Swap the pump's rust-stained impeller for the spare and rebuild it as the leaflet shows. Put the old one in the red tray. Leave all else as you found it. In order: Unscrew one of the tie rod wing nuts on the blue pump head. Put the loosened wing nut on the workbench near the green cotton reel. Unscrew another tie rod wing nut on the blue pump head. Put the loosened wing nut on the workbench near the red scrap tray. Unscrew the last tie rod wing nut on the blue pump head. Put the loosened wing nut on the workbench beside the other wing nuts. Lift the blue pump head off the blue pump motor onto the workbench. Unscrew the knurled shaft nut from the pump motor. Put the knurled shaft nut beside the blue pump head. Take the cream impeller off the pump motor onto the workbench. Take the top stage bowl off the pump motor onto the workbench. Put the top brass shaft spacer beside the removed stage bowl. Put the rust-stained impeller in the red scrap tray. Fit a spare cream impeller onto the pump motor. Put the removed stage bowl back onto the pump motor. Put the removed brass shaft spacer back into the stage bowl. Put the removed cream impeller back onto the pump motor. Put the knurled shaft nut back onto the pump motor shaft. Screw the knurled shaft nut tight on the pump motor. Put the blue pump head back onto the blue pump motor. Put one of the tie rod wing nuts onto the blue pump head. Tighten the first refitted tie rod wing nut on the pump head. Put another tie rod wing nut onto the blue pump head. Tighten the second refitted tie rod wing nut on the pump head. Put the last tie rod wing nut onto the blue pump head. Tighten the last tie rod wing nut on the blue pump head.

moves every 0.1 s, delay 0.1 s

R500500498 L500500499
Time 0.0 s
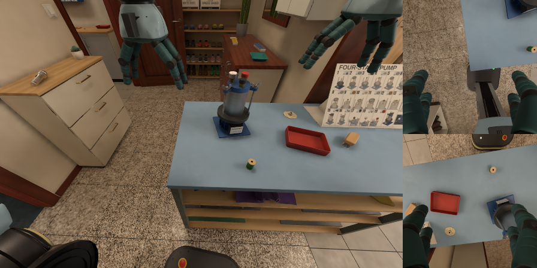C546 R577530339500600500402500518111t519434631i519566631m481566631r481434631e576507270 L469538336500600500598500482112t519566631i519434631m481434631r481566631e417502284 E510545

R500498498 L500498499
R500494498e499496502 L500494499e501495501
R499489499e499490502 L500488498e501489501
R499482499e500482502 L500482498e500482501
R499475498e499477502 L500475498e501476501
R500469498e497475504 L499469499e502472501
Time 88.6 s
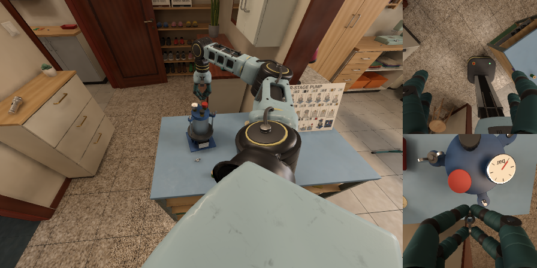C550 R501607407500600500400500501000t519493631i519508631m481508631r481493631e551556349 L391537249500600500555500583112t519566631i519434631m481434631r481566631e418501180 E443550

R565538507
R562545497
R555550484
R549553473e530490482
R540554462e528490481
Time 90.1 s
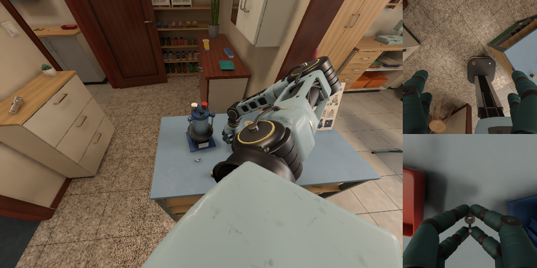C550 R539665375500600500400500501000t519493631i519508631m481508631r481493631e569551338 L390537250500600500555500583112t519566631i519434631m481434631r481566631e417501180 E443550

R501519497
R500510498
hold
R500501499
hold
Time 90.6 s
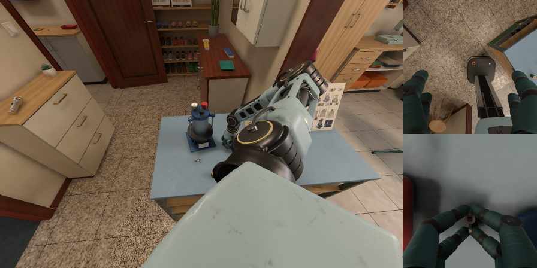C550 R539671374500600500400500501000t519493631i519508631m481508631r481493631e567554340 L390537249500600500555500583112t519566631i519434631m481434631r481566631e417501180 E443550

hold
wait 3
Rt500505498i500493497m500493497r500507497
Rt500500499i500499500m500499500r500500499
Rt500498500i500502500m500502500r500498500
Rt500496500i500504500m500504500r500496500
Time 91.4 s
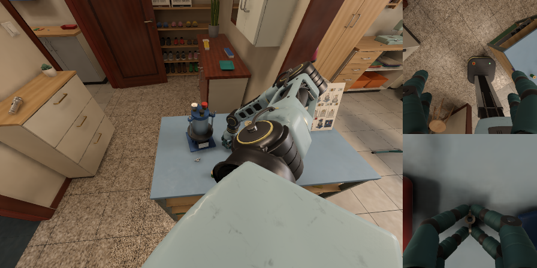C550 R539671374500600500400500501001t519492631i519509631m481508631r481491631e567554340 L390537250500600500555500583112t519566631i519434631m481434631r481566631e417501180 E443550

Rt500495500i500505499m500506499r500495500
Ri500505500
Ri500503500m500503500
Ri500501500r500499500
R500493498
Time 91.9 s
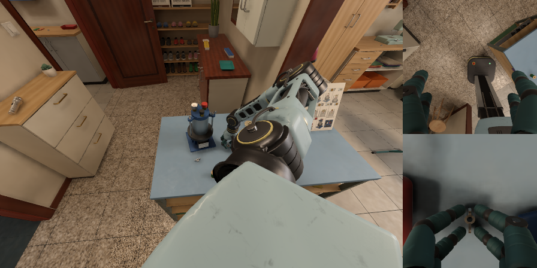C550 R539671374500600500400500501011t519486631i519514631m481514631r481486631e567554340 L390537250500600500555500583112t519566631i519434631m481434631r481566631e417501180 E443550

R500481498
R500463499500507501500
R500444499500518504500e527474474
R499429500500530506500t500501500i500497499m500496499r500503499
R497420500500537508500t500505498i500492497m500491497r500508497
